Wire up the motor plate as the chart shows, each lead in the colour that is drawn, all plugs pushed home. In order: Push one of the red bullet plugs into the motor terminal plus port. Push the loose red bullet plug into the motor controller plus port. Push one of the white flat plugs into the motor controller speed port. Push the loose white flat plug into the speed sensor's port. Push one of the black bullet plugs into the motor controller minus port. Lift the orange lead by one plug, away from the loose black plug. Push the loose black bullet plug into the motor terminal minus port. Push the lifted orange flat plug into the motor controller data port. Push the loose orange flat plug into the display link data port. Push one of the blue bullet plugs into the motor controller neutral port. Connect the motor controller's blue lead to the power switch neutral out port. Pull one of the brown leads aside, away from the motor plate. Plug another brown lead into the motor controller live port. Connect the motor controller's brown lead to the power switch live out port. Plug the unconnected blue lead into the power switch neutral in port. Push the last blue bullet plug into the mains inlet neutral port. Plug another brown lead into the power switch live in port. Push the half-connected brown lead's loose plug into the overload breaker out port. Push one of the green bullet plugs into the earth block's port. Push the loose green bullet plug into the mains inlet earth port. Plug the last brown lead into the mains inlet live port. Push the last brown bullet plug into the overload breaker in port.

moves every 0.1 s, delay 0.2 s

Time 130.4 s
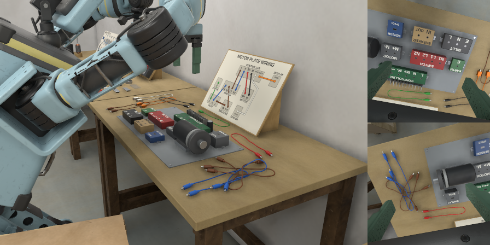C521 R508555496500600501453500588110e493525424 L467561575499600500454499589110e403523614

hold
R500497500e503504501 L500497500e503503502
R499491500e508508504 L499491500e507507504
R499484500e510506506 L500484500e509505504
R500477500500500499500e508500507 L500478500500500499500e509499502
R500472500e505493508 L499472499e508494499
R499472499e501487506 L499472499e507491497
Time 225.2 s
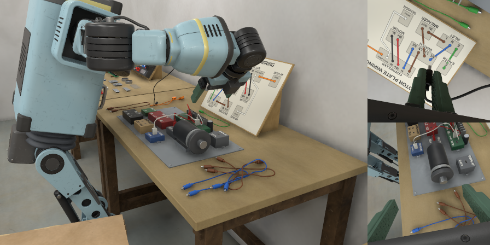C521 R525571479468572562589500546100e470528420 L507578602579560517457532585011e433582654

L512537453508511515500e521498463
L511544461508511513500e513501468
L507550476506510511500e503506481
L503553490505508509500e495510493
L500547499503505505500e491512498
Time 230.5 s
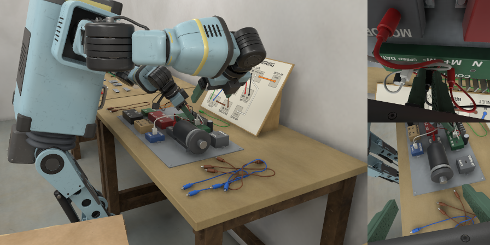C521 R525571479468572562589500546100e470528419 L514621571556582513478500598011e443587630

L499508500
L500510501
hold
hold
hold
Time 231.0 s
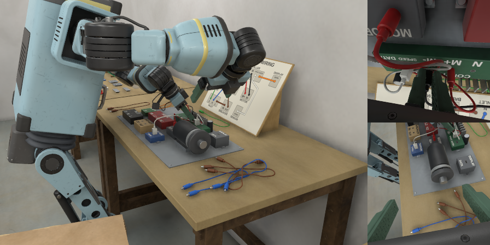C521 R525571479468572562589500546100e470528420 L514621571557581513478500597011e443588630

L499511501
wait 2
L499505501
L499501501
L500499502
L501499502500500502500
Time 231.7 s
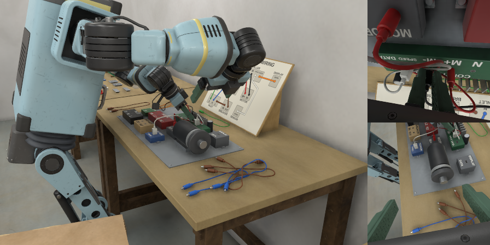C521 R525571479468572562589500546100e470528420 L514621572557581513478501598011e443588630

L502498501
L502498500500500501500
L502499500
hold
hold
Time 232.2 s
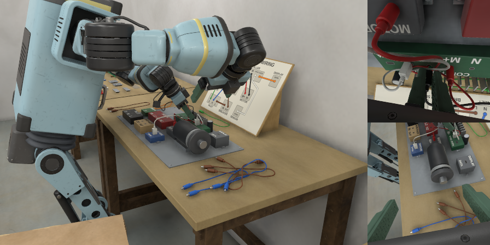C521 R525571479468572562589500546100e470528420 L515620572554583512478500598011e443587630

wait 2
L500500500
hold
L501500499
L501501499
hold
L500503500
L499504500
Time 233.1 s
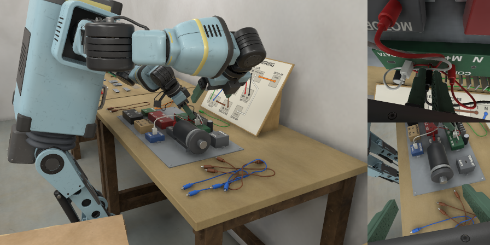C521 R525571479468572562589500546100e470528420 L515620572554583513478500598011e444587629

L499504500
L500504500
hold
L500504501
hold
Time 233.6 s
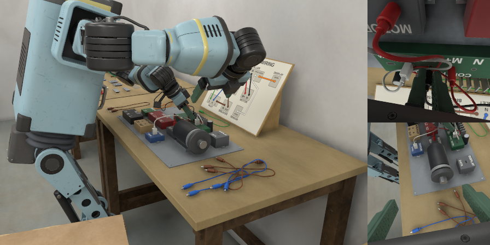C521 R525571479468572562589500546100e470528420 L515620572554583512478500598011e443587629

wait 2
L500500500
L499497500
L499496500
L498498499
hold
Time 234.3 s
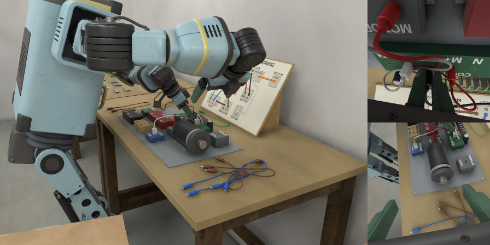C521 R525571479468572562589500546100e470528420 L515620572554583512478500598011e443587629

L499501500
L500503500
L500504500
L500503500
L500503500
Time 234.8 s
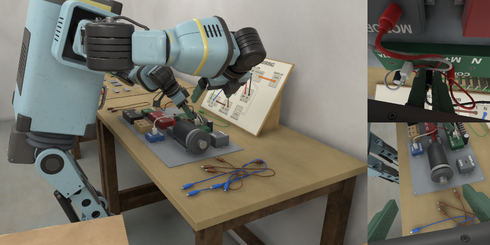C521 R525571479468572562589500546100e470528420 L514620572554583513478500598011e443587629

hold
hold
L500504500
L500506500e500499501
L499509500
L499511500
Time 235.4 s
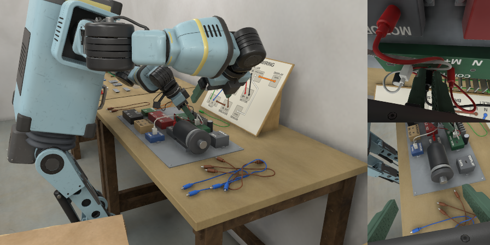C521 R525571479468572562589500546100e470528420 L514621572555583513478500597011e443588629

L499513500500501502500
L499516500
L498517500
L498514500
L498516500
